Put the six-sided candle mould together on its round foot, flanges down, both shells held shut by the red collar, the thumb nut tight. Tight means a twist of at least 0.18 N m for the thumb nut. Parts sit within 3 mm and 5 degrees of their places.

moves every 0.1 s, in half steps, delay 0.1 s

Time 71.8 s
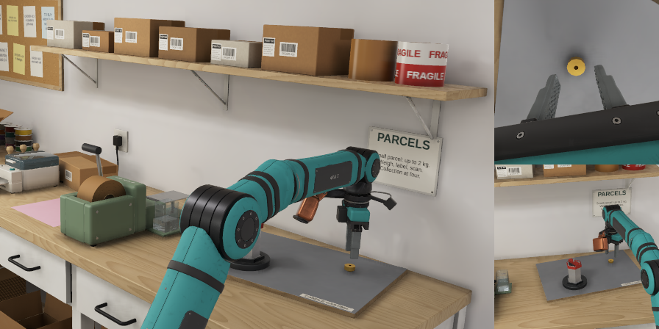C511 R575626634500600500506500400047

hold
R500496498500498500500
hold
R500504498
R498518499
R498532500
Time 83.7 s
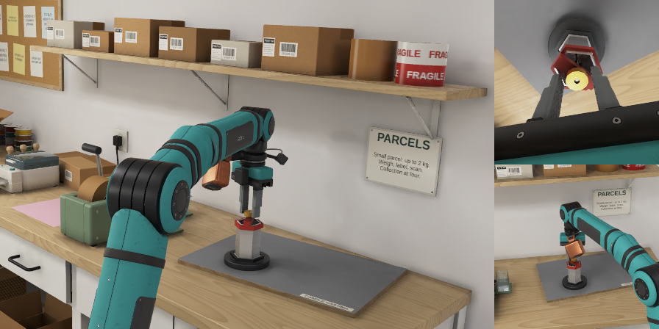C511 R509605639500600499571500429037

R500496498500464498500
hold
hold
R501498498500500500478
hold
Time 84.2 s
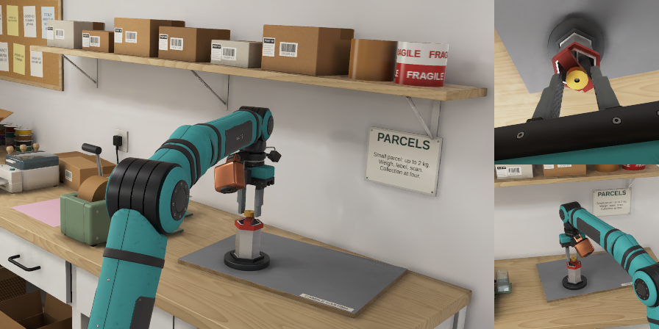C511 R509605639501600499585499447037

hold
hold
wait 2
R499498496500546500500
R499498496500594500500
R499498496500628500500
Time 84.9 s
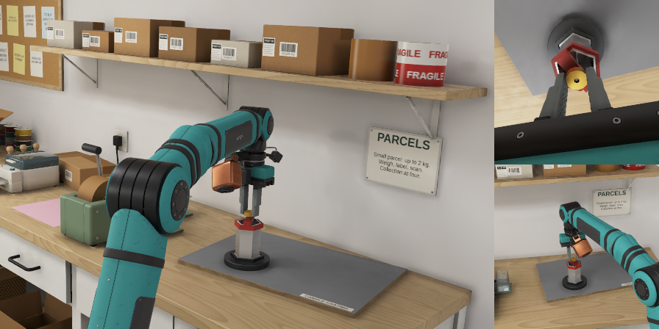C511 R509605639501600499577499436025

R500498498500634500500
R500498498500636500500
R500498498500636500500
R500498498502636500500
R500498498502636500500
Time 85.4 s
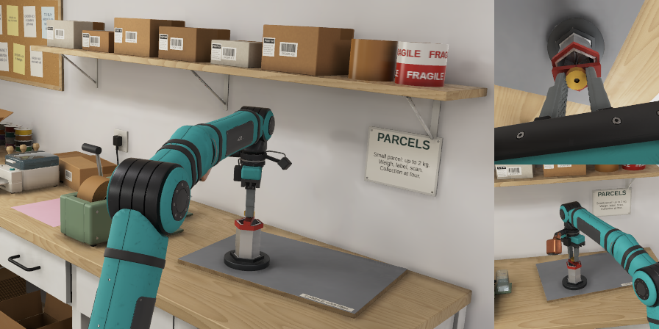C511 R509605639500600499485499401025

R500498498502636500500
R500498498502636500500
R500496500502636500500
R500496500502636500500
R500496500502636500500
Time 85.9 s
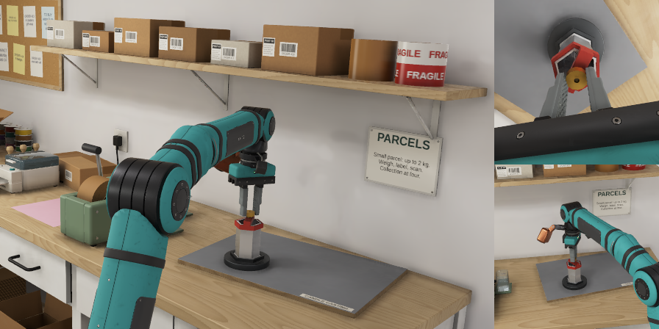C511 R509605639499600500407499463025

R500496500502636500500
R500496500501636498500
R500496500500636498500
R500496500500636498500
R502496500501636498500
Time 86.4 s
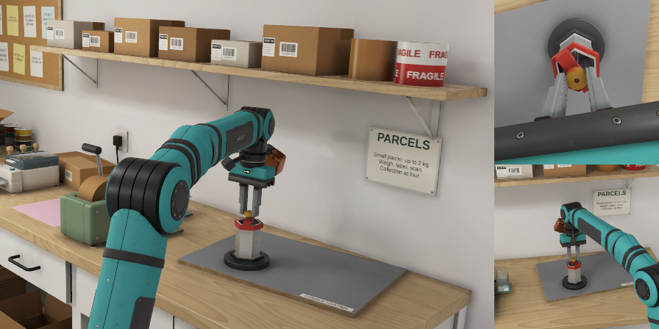C511 R508605639499600500421499562025

R502496500501636498500
R502496500501636498500
R502496500500636498500
R502496500500636498500
R502496500500636498500
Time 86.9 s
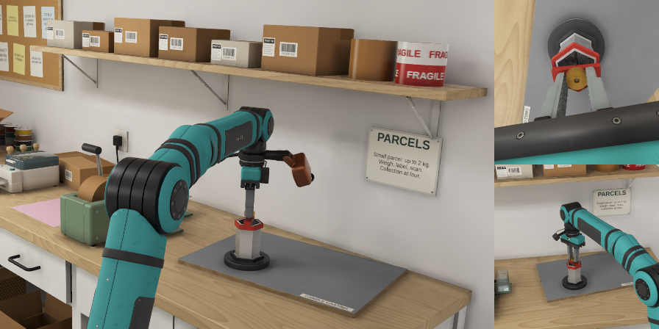C511 R508605639500600501514499599025

R501496498500636498500
R501496498500636500500
R501496498500636500500
R501496498500638500500
R501496498500630500512
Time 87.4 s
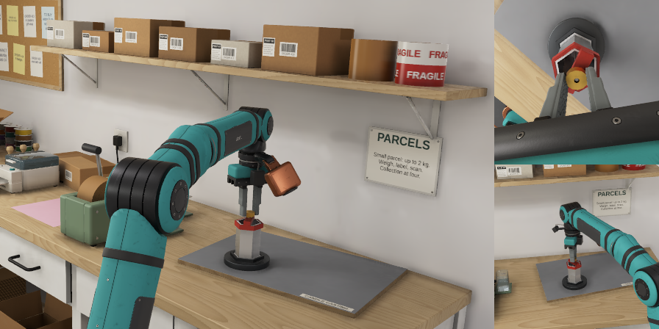C511 R508605639501600500592499538025

R501496498500590500500
R501496498500546500500
hold
R501496496500494500500
R499498496500454500500
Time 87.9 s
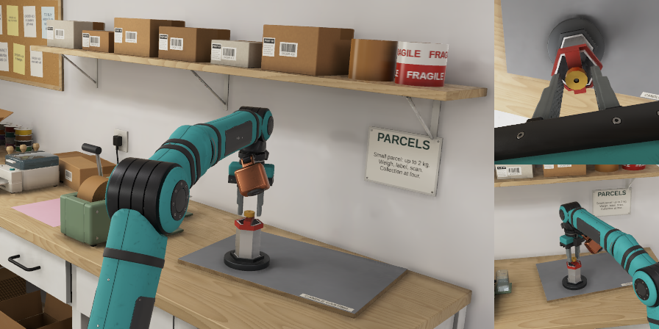C511 R509605639501600499599499488037

R499498496500410500500
R500498498500380500500
R501498498500368500500
R501498498500366500500
R500498498500366500500
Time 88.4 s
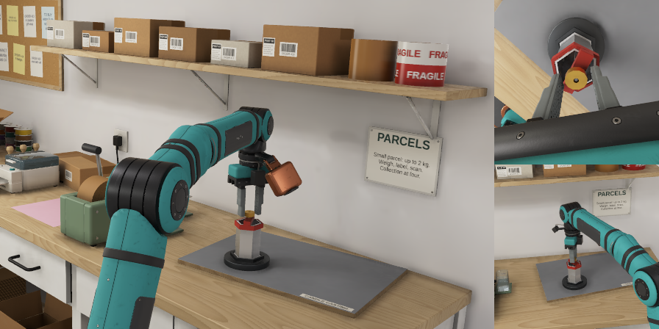C511 R509605639501600500582500558037

R500498498502366500500
R500496498502366500500
R501496496502368500500
R499496496500368500500
R499498496500368500500
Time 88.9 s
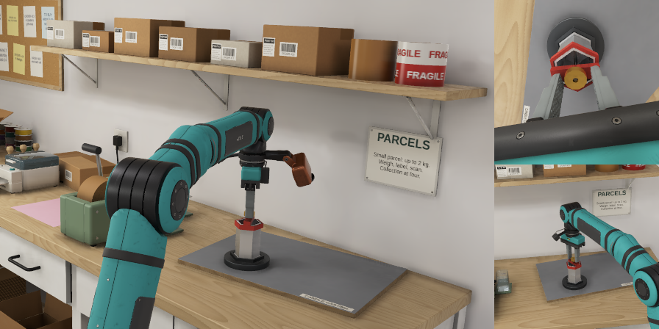C511 R509605639500600500493500600037

R500498498500366500500
R501498498502366501500
R501496498502366501500
R501496496502368501500
R499496496500368500500
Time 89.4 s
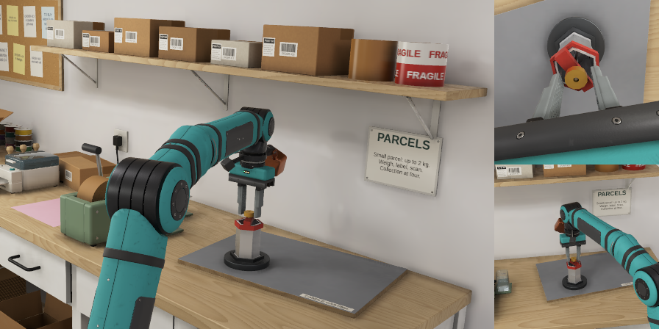C511 R509605639500600501411499546037

R499496496500366500500
R500498498500366500500
R501498498500366502500
R501498498500368502500
R501496496500368502500
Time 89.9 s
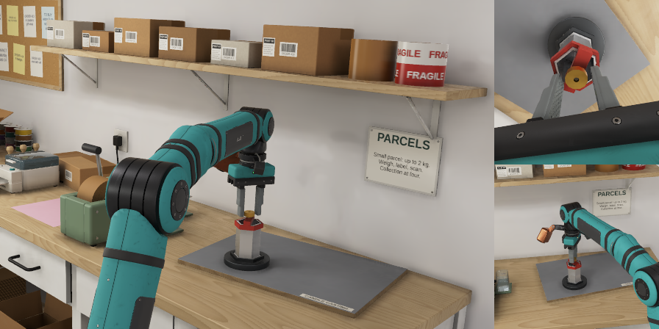C511 R508605639499600500414500449037

R501496496500368500500
R499496496500366500500
R500498498498366500500
R500498498498366500500
R501498498500368500500
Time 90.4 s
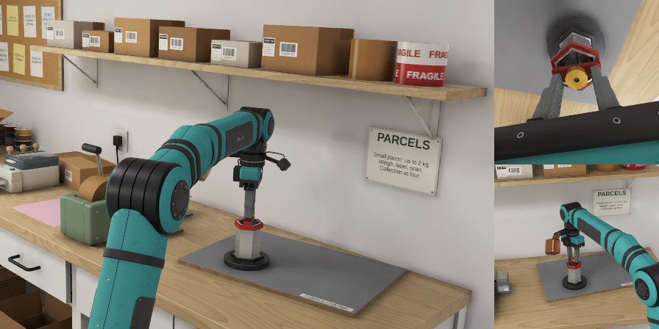C511 R508605639500600499499499400037

R501496498500368500500
R501496496500372500500
R500496498500398500500
R500498498500430500500
R500496498500464498500
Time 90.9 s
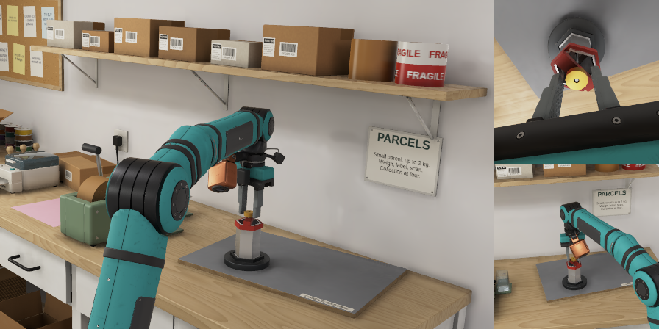C511 R509605639500600500579500438037

hold
hold
R501498496500500500478
hold
hold
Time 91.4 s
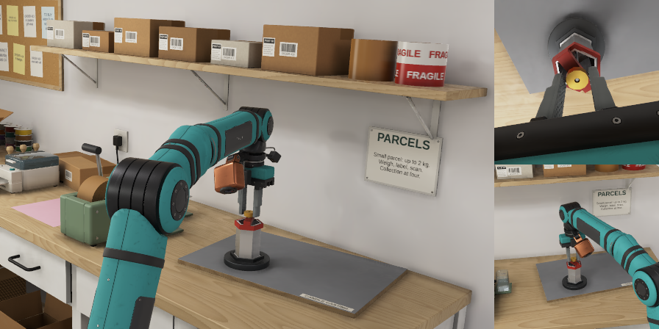C511 R509605639501600499585499447026

hold
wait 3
R500498498500548500500
R500498498500594500500
R500498498500626500500
R500498498500634500500
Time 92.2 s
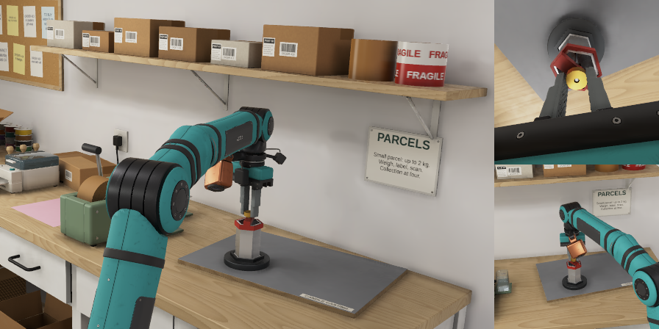C511 R509605639500600499562499422025

R500498498500636500500
R500496498500636500500
R500496498500636500500
R500496498500636500500
R500496498500636500500
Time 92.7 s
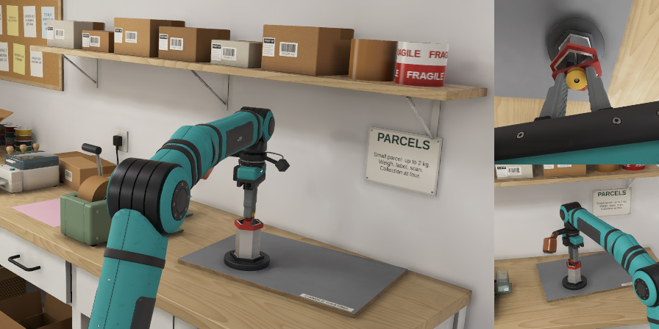C511 R509605639499600499465499406025

R500496498502636500500
R500496498502636500500
R500496498502636500500
R500496500500636500500
R500496500500636500500
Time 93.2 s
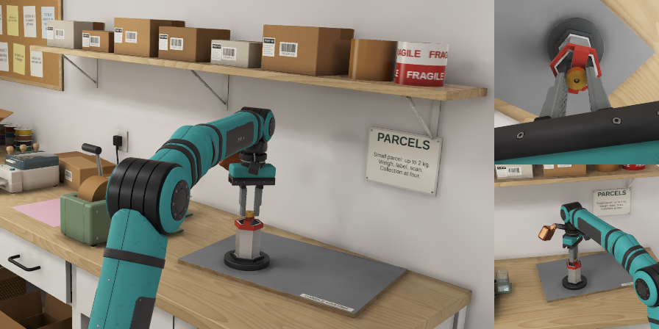C511 R509605639499600500401499483025

R500496500500636500500
R500496500501636498500
R500496500501636498500
R502496500500636498500
R502496500500636498500
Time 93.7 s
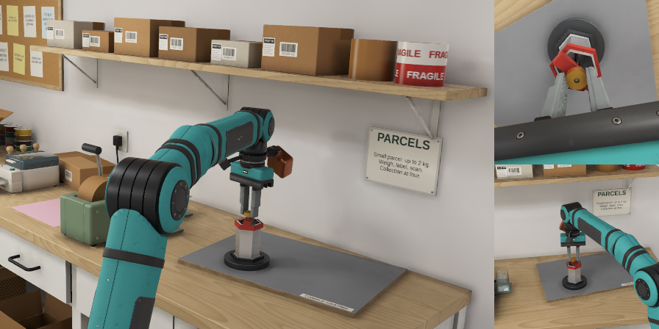C511 R508605639499600501436499577025

R502496500500636498500
R501496498500636498500
R501496498500636498500
R501496498500636498500
R501496498500638500500
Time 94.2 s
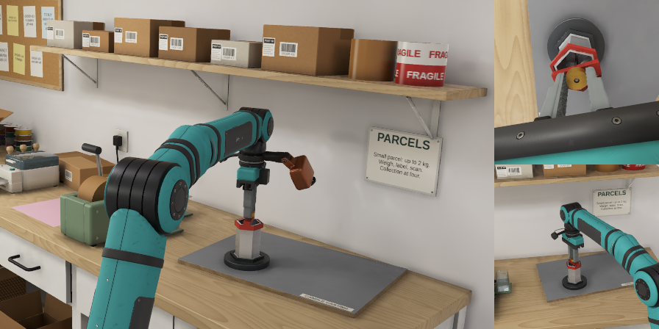C511 R508605639500600501534499594025

R501496498500638500500
R501496498500636500500
R501496498500636500500
R501496498500628500512
R501496498500590500500
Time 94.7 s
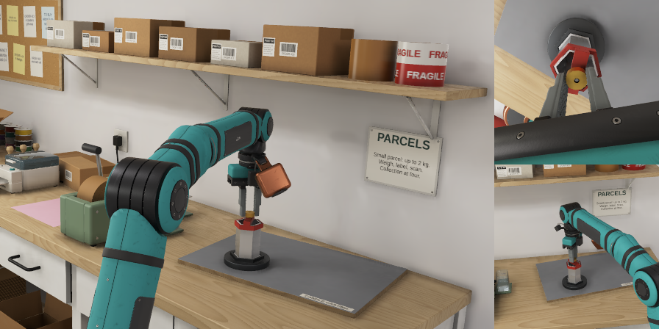C511 R508605639501600500598499518025

R501496498500546500500
hold
R499496496500494500500
R499496496500454500500
R499496496500410500500
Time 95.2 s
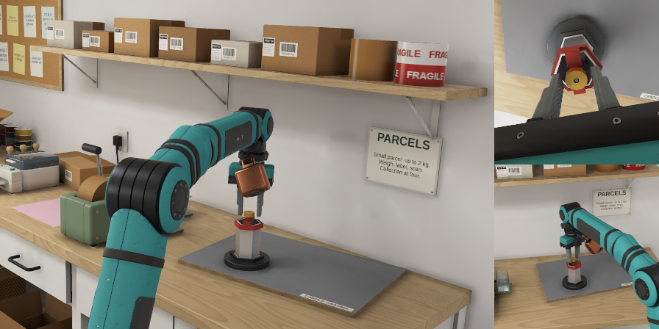C511 R509605639501600500600499491037

R501498498500380500500
R501498498500368500500
R501498498500366500500
R500498498500366500500
R500498498500366500500
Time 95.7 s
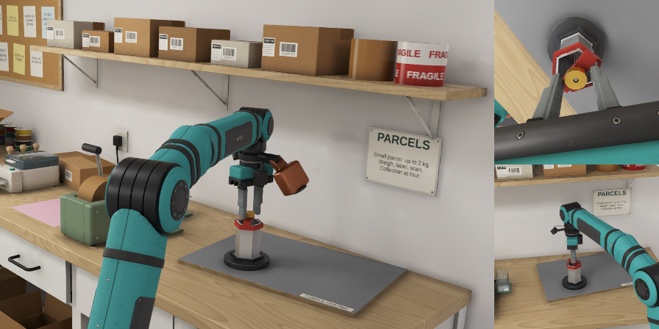C511 R509605639501600500568500573037

R500498498502368500500
R499496496502368500500
R499496496502368500500
R499496496500366500500
R501498498500366500500
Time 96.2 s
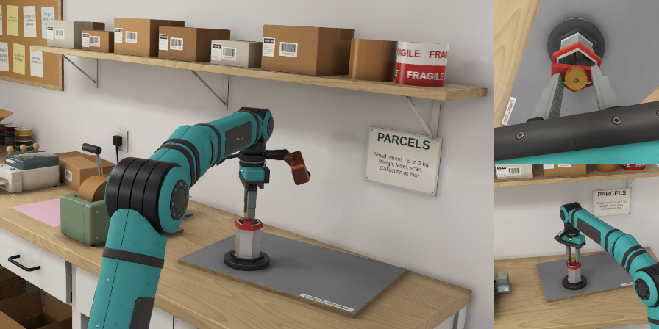C511 R508605639500600500473500596037

R501496498500366500500
R501496498502368501500
R499496496500368502500
R499498496500366502500
R499498496500366502500
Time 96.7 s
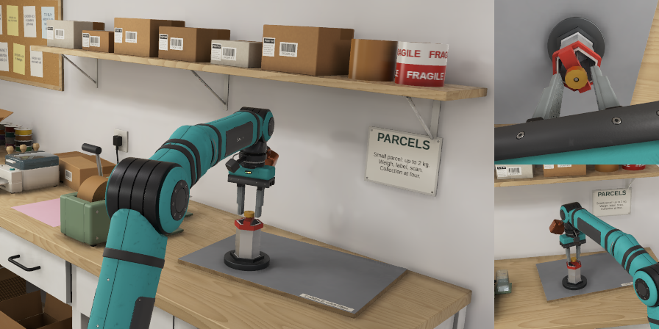C511 R508605639500600500404500528037

R501498498500366502500
R501496498500368502500
R501496498500368500500
R501496496500368500500
R501498496500366500500
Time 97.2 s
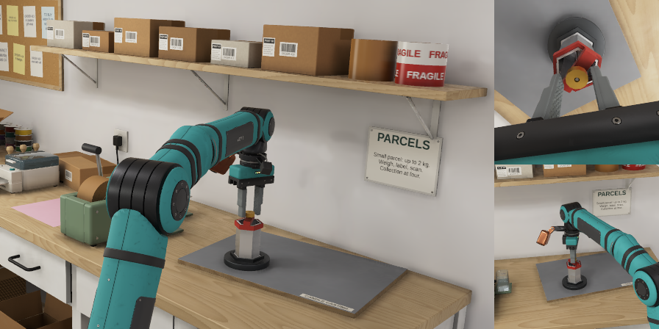C511 R509605639500600500426499433037

R500498498500366502500
R500498498500366502500
R500496498498366500500
R501496496500368500500
R501496498500368500500
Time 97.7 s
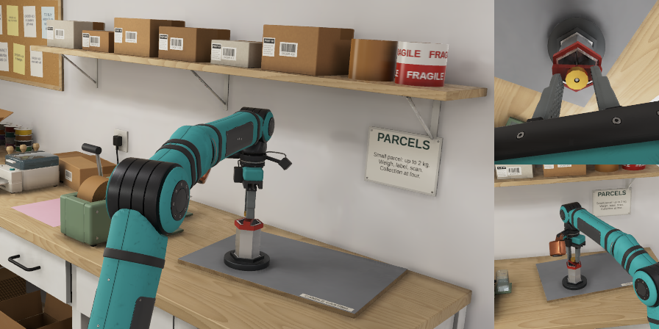C511 R508605639500600499519499402037

R501498498500372500500
R501498498500398498500
R500498498500430498500
R499496496500464500500
hold
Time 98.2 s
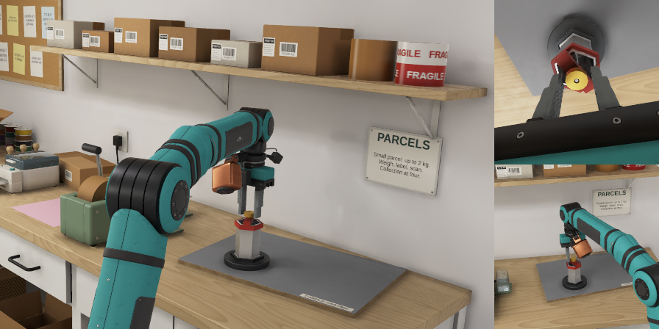C511 R509605639500600500583499444037

hold
R501498498500500500478
hold
hold
hold
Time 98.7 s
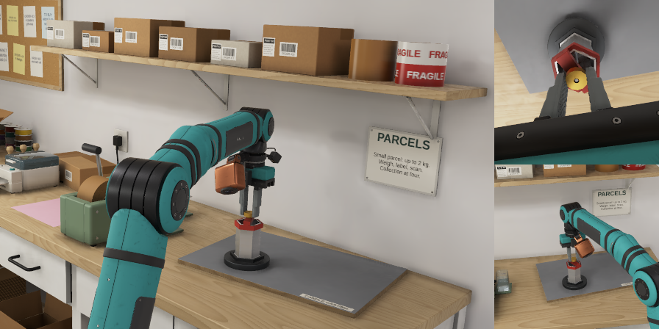C511 R509605639500600500585500447025

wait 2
R499496496500548498500
R499496496500594498500
R499496496500628500500
R500496498500634500500
R500496498500636500500
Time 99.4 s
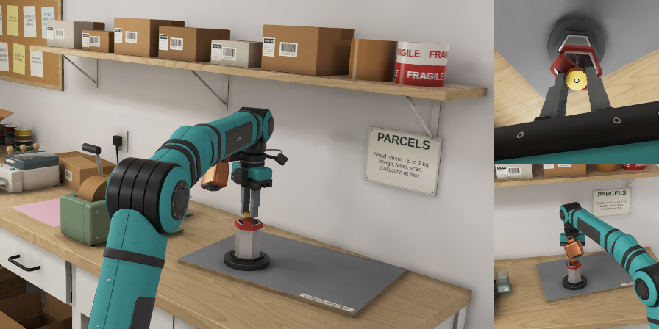C511 R509605639500600499554499416025

R500496498500636500500
R500496498500636500500
R500496498500636500500
R500496498500636502500
R500496498500636502500
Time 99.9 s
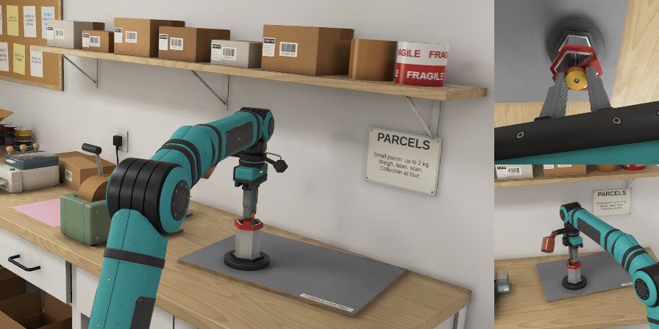C511 R509605639500600499455499411025

R500496498502636500500
R500496498502636500500
R500496500502636500500
R500496500502636500500
R500496500502636500500
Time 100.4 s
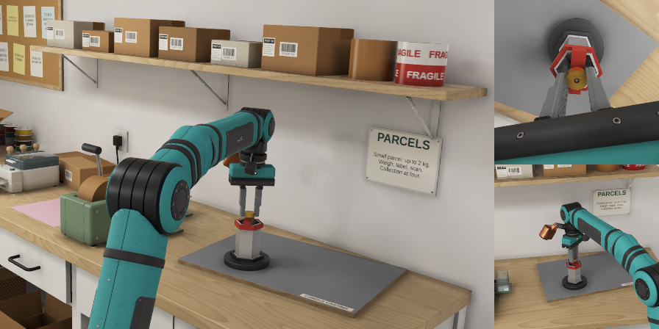C511 R508605639499600500400499494025

R500496500502636500500
R500496500502636500500
R502496500500636498500
R502496500500636498500
R502496500500636498500
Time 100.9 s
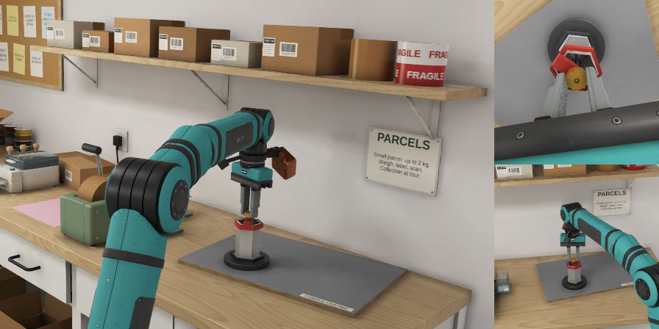C511 R508605639499600501444499583025

R501496498500636498500
R501496498500636498500
R501496498500636498500
R501496498500636498500
R501496498500636500500
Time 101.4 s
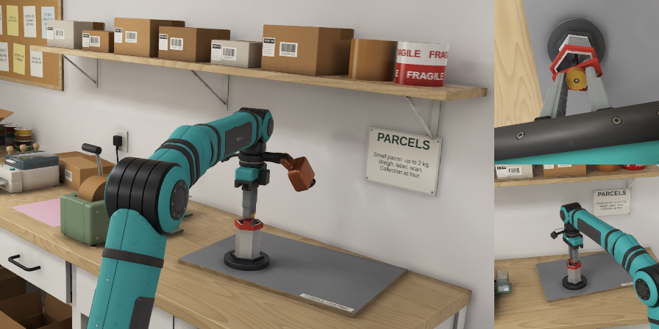C511 R508605639500600501543499590025

R501496498500636500500
R501496498500636500500
R501496498500630500512
R501496498500590500500
R501496496500546500500
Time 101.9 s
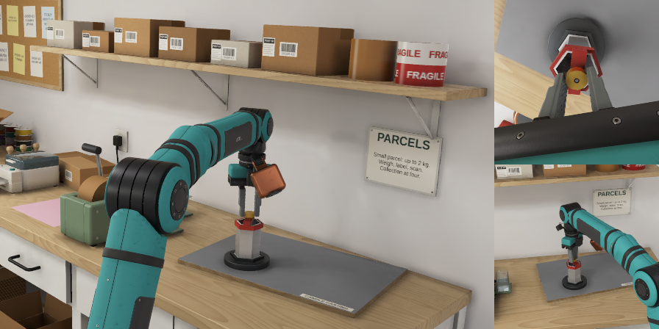C511 R509605639501600500600499509037

hold
R501496496500494500500
R500496498500454500500
R500498498500412500500
R500498498500380500500
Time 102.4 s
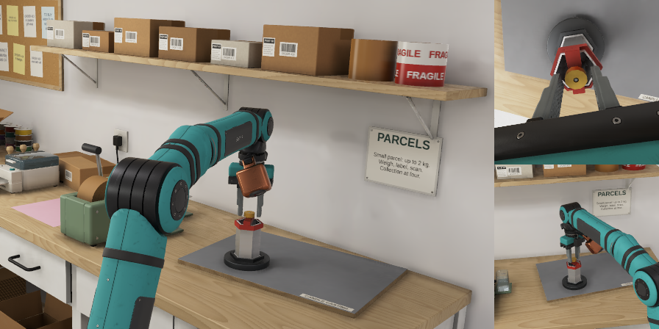C511 R509605639501600500600499496037

R501498498500370500500
R501496498500368500500
R500498498500368500500
R500498498500366500500
R499498496502366500500
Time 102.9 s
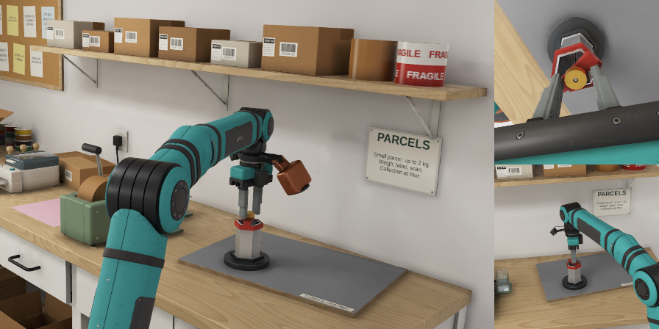C511 R509605639501600500561500579037

R499496496502368500500
R499496496502368500500
R500496498500368500500
R501498498500368500500
R501498498500368500500
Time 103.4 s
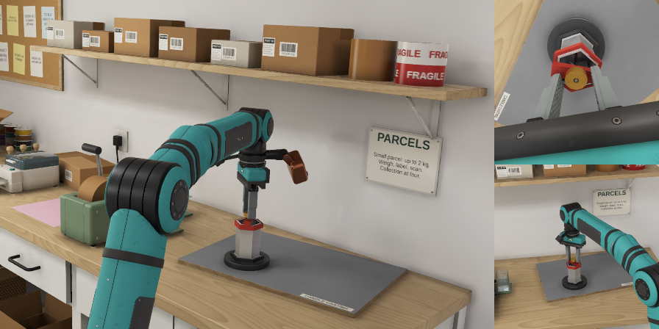C511 R508605639500600500465500593037

R501496496502368501500
R499496496502368501500
R499496496500368502500
R500498498500368500500
R501498498500368500500
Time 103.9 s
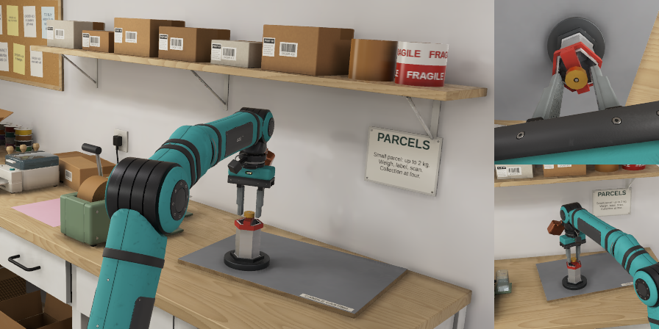C511 R508605639500600500402500520037

R501498498500368502500
R501496496500368502500
R501496496500366502500
R501496496500366500500
R501496498500368500500
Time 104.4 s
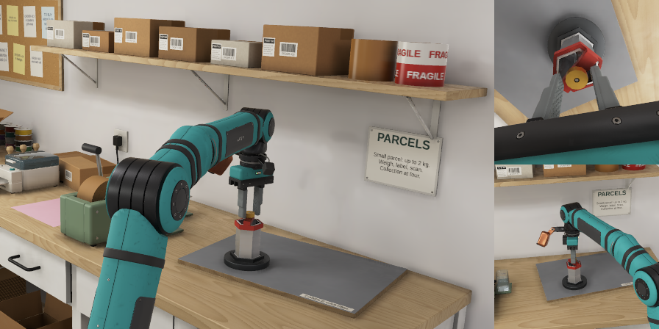C511 R508605639499600500432500427037

R500498498498372500500
R500498498498396500500
R500498498500424500500
R501496498500456500500
R501496496500478500500
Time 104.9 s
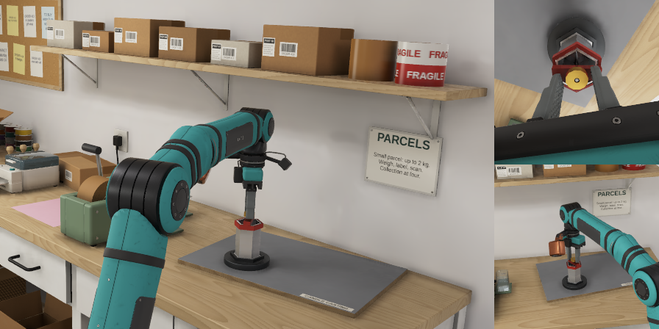C511 R508605639500600499512499401037

hold
R500498498
hold
R500498498500500500478
hold
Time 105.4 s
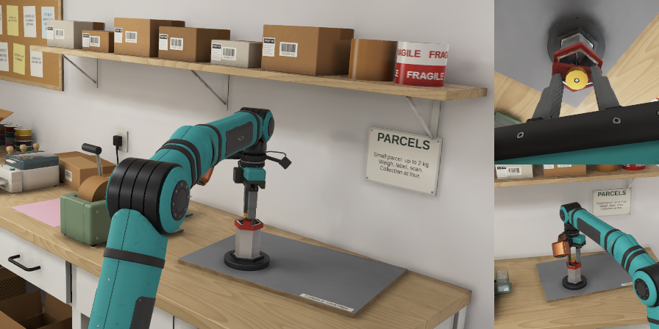C511 R509605639500600499522499402037

hold
hold
hold
hold
R500496498500546500500
R500496498500592500500
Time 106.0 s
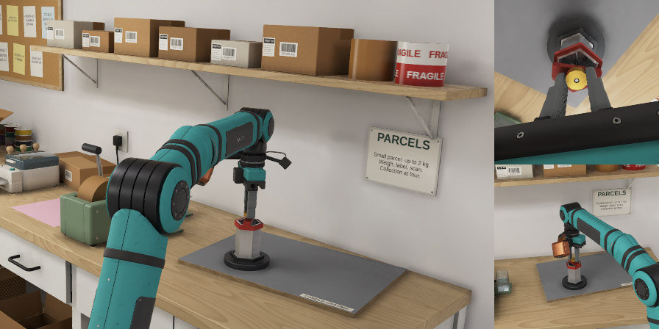C511 R509605639500600499521499402025

R500496498500624500500
R500496498500632500500
R500496498500632500500
R500496498500632500500
R500496498500634500500
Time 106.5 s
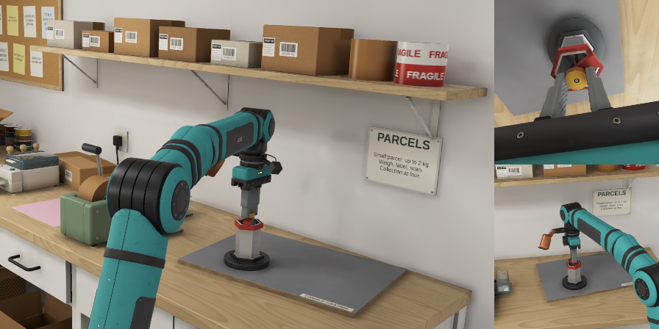C511 R509606639499600499435499424025

R500496498500634500500
R500496498500634500500
R500496498502634500500
R500496498500634500500
R500496498500634500500
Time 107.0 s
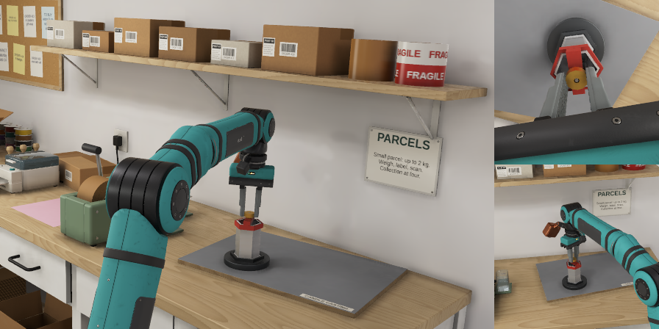C511 R508606639499600500401499516025

R502496500500632498500
R502496500500632498500
R501496498500634498500
R501496498500634498500
R501496498500634498500
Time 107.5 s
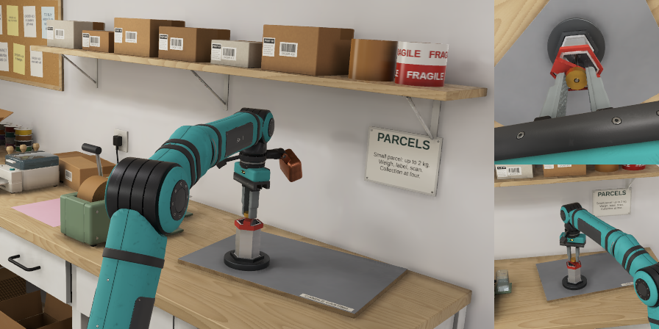C511 R508606639500600501462499592025

R501496498500634498500
R501496498500634498500
R501496498500630500500
R501496498500616500500
R501496498500598500500
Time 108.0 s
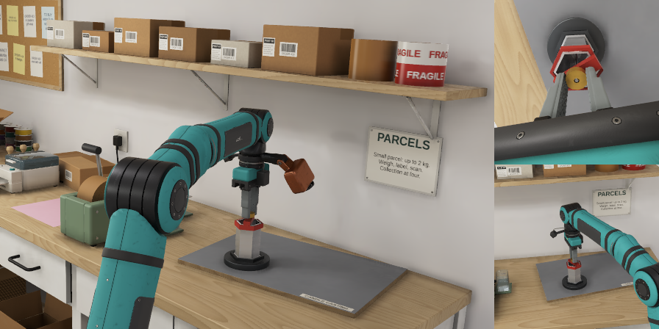C511 R508606639501600501556499583025

R501496498500576500500
R501496498500560500500
R501496498500546500500
R501496498500534500500
R501496498500522500500
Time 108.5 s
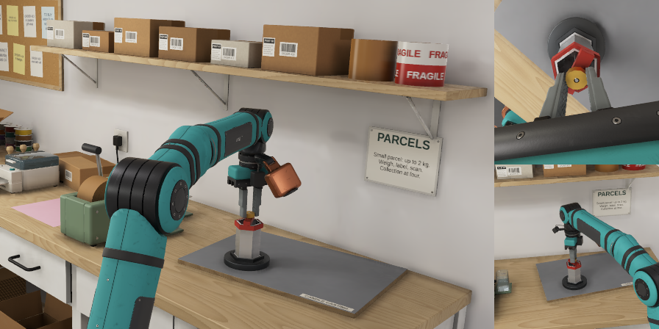C511 R509606639501600500589499546025

hold
hold
hold
R501496498502504500524
hold
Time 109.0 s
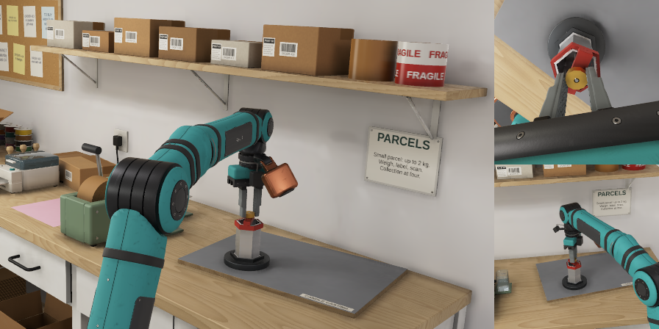C511 R509606639501600500591500541026

hold
hold
R499492496
R498470492
R497444486
